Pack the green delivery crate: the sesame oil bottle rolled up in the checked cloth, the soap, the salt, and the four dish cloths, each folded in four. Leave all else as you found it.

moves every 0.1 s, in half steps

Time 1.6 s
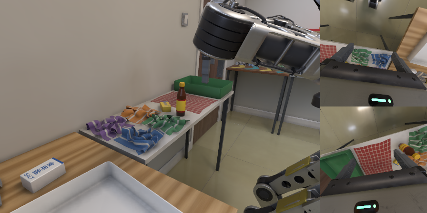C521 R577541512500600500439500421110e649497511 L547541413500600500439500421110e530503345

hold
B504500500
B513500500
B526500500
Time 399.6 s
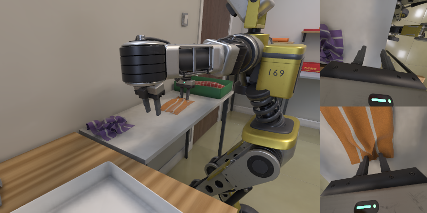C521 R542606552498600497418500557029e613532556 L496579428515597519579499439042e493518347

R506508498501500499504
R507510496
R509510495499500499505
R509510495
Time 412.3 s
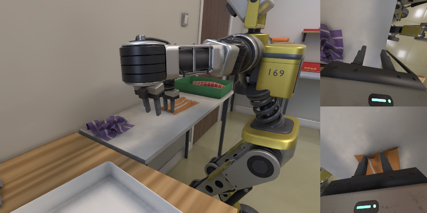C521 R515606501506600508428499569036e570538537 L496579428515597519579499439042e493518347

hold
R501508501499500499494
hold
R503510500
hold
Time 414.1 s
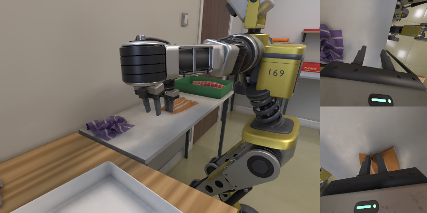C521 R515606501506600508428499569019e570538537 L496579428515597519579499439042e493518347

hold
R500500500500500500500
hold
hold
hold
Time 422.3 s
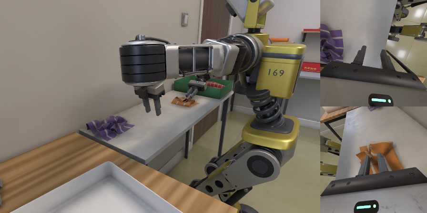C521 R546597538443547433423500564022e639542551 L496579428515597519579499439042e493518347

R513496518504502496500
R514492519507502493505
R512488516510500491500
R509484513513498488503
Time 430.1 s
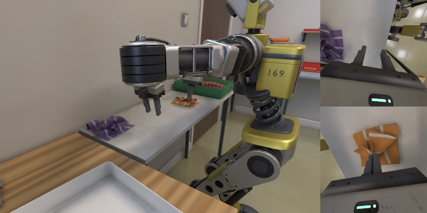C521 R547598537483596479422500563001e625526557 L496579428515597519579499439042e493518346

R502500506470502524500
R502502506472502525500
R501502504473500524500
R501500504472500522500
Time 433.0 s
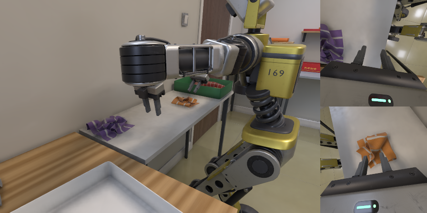C521 R551590544450571451431500572033e645527552 L496579428515597519579499439042e493518347

R491478492518522478500
R491486492514522480500
R491492490512522481500
R489496488511524482500
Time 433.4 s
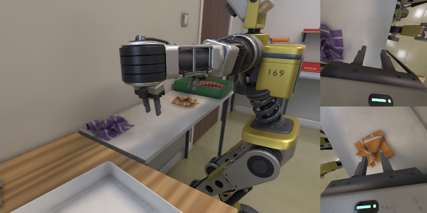C521 R550586542455584469443500582036e644524552 L496579428515597519579499439042e493518347

R488494487508528482500
R488496487507530483500
R487496485507530483500
R485496484507532483500e460492512
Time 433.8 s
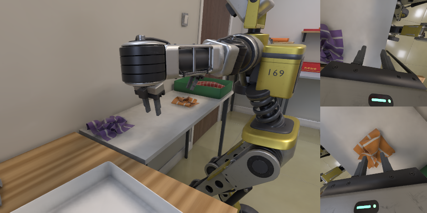C521 R547585539461591483461500592036e638524554 L496579428515597519579499439042e493518347

R484496485505532485500e454488511
R485496484505532485500e450492510
R487498482504532486500
R487498482501532486500
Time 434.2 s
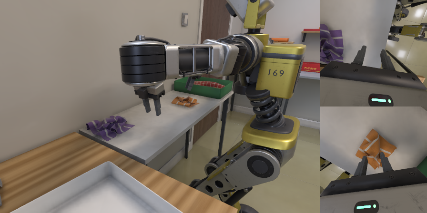C521 R544584535471596496486499599036e629522557 L496579428515597519579499439042e493518347

R487500482501532486500
R485500484501530486500
R487502482498528486500
R487504482498530486500
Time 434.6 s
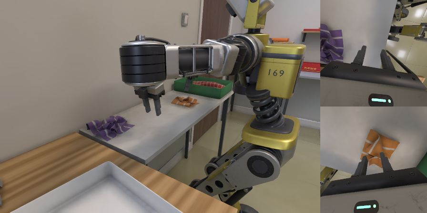C521 R541584532481598502509500600036e618522557 L496579428515597519579499439042e493518347

R486508481498530486500
R486512481498530486500
R486514481497530487500
R486516481495530488500
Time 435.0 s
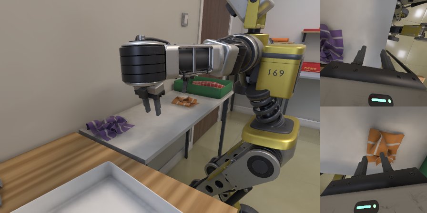C521 R538587527492600503531500595036e607523557 L496579428515597519579499439042e493518347

R486516481495530488500
R488514484496526490500
R492510488496518493500
hold
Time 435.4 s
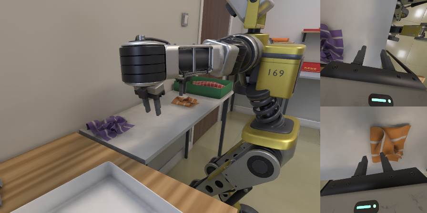C521 R535590524499600501548500588036e600525555 L496579428515597519579499439042e493518347

R499502499499502499500
hold
hold
R502502506500508500500
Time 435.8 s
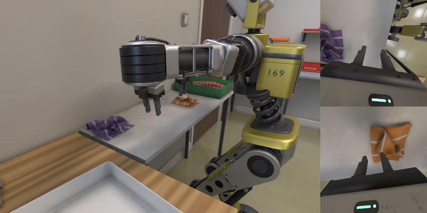C521 R535590524500600500549500587036e599525555 L496579428515597519579499439042e493518347

R504506510500518500503
R506512516501528501500
R507516517501532501500e510500502
R508518515500528500500
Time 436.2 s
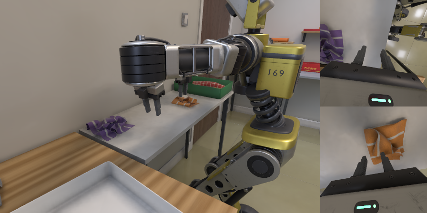C521 R536592527500600501564500577039e601526555 L496579428515597519579499439042e493518347

R504518510500520500500
R502520506500512500500
R503522503500506500503
R501524501
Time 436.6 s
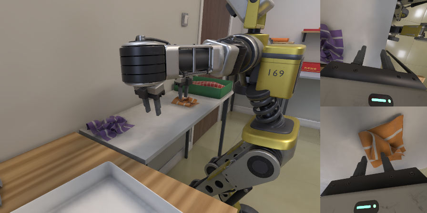C521 R537596528500600500572500570042e602527555 L496579428515597519579499439042e493518346

R500524500
R499520499
R500514500
R500508500
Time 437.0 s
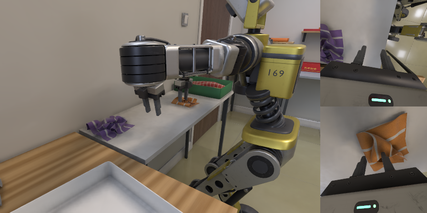C521 R537600528500600500572500570042e602529555 L496579428515597519579499439042e493518346

hold
hold
hold
R500500500500500500489
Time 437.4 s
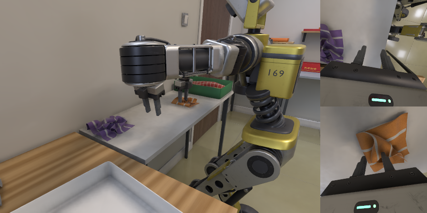C521 R537601528500600501572500570037e602529555 L496579428515597519579499439042e493518346

hold
hold
hold
R500500500500500500490
hold
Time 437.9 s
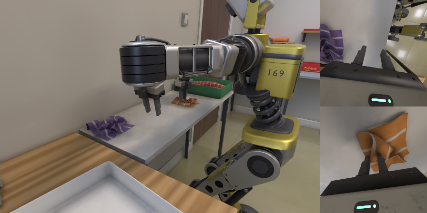C521 R537601528500600501572500570021e602529555 L496579428515597519579499439042e493518346

hold
hold
R500500500500500500490
hold
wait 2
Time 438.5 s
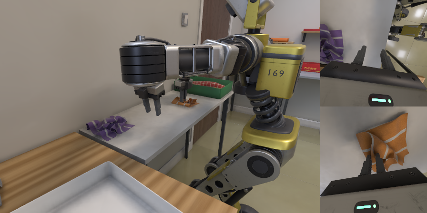C521 R537601528500600501572500570013e602529555 L496579428515597519579499439042e493518347

R500500500500500500493
R500500500500500500493
hold
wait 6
R503494503499492501500
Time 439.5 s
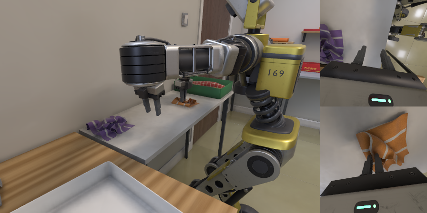C521 R537601528500600501572500570008e602529555 L496579428515597519579499439042e493518346

R505488509497484503500
R506482513496476501500
R506480516494470502500
R507482517494468502500
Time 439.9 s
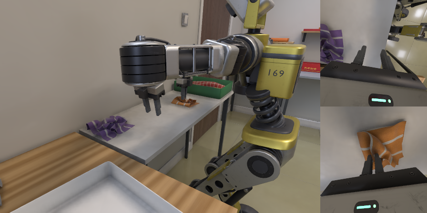C521 R538598531498600497559503581008e605528556 L496579428515597519579499439042e493518346

R509486519494468502500
R506490519494466502500
R506494519494466502500
R504496520497466503500
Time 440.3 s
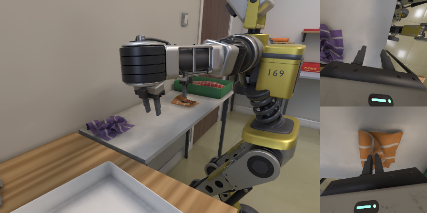C521 R540595535498600492537508592008e609527557 L496579428515597519579499439042e493518346

R504496520496466501500
R503496519496466501495
R502496520496466501500
R502498520496466501500
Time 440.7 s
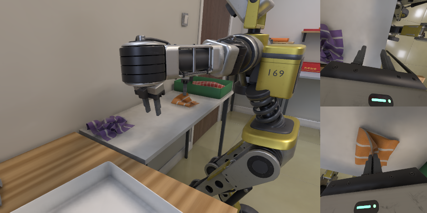C521 R540595538499599489516511598002e611527557 L496579428515597519579499439042e493518346

R502498520494466500500
R500500518494468500500
R499500520494468500500e492494500
R499502520494466500500
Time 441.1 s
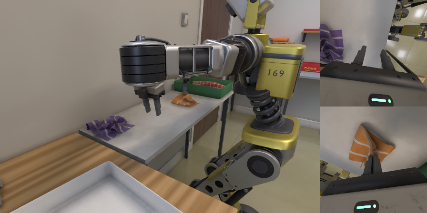C521 R540594543502599485489515598002e610527557 L496579428515597519579499439042e493518346

R497504521494466500500
R496506520493466498500
R496506520493466498500
R496506520493466498500
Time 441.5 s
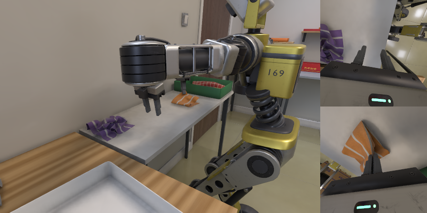C521 R540595547507598481465520591002e606527556 L496579428515597519579499439042e493518347

R499506520493466495500
R496508517493466495500
R498510515495466497500
R499512514495466497500
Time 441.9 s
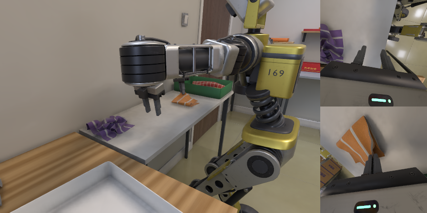C521 R539597551515596479444526579002e601529555 L496579428515597519579499439042e493518347

R499512514496468496500
R498510510496474496500
R498508507497480497500
hold
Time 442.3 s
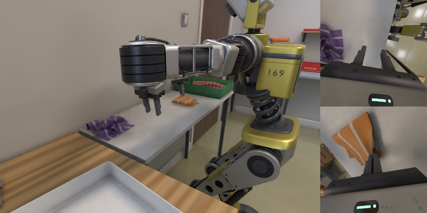C521 R539599553522595479431530565002e596530553 L496579428515597519579499439042e493518347

hold
R500500500500500500500
hold
hold
R500502497499502499500
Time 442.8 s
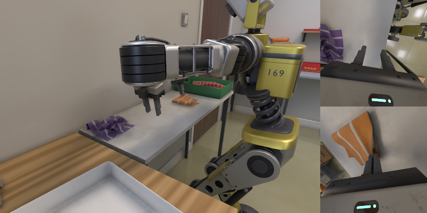C521 R539599554523595479430531565002e596530553 L496579428515597519579499439042e493518347

R500502492499504499500
R502502485500508500500
R502500482500512500500
R504502480499512501500
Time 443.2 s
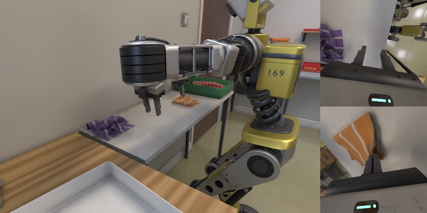C521 R539600550522595478435531569002e597530554 L496579428515597519579499439042e493518347

R504502480499512501500
R502502485500510500500
R501500489499508499500
hold
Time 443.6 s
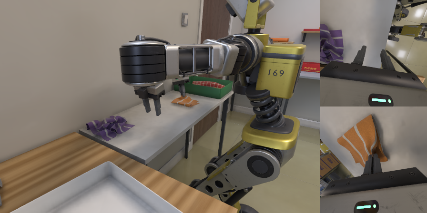C521 R540600547520595476440532573002e599531554 L496579428515597519579499439042e493518347

hold
hold
R499502496501502501500
R498502491501506501510
R496502493501506501507
